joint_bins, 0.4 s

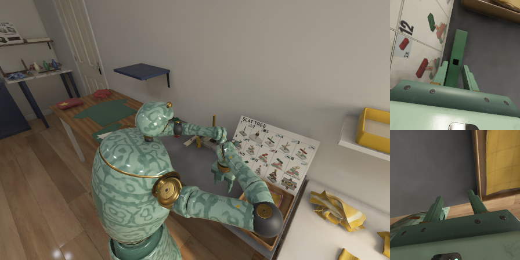R joints 140 65 -105 139 -107 108 -155, 393 -247 102, 0 0 -100, 21 -98 0, 59. L joints 95 3 -73 78 102 -89 20, 585 -120 27, 9 -44 -89, -98 -22 1, 34. Torso joints 138. Base. Camera -44 -625 789, 50 67 -55, 80 -60 -1

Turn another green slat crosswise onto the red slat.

128 128 128 128 128 128 128 137 125 128 127 127 124 131 126 80 128 128 128 128
